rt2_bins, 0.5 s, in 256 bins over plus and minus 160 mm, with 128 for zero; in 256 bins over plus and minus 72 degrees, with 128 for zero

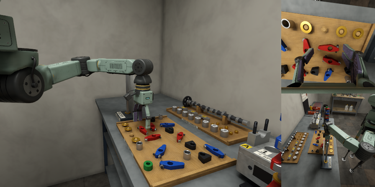R 620 -170 62, 0 0 -100, 36 93 0, 85. Base. Camera 138 -583 327, 73 65 -21, 66 -75 0

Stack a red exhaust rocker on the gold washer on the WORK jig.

0 128 128 115 128 128 128 75 128 128 128
